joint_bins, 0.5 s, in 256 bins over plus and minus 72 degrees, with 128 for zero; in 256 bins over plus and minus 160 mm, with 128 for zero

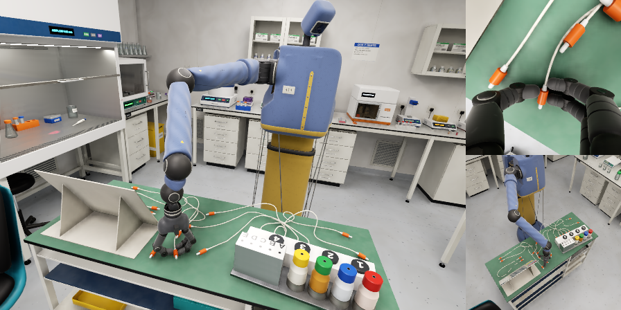R joints 88 28 -126 64 -55 14 -2, 926 -330 2, 0 1 -100, -68 73 1, 11, tips 0 -17 158, 15 15 160, -15 17 160. Torso joints 919. Base. Camera 1572 50 718, -89 -25 -38, -29 95 6

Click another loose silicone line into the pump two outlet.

128 128 128 128 128 128 128 18 128 125 128 128 123 128 128 130 128 128 128 128 128
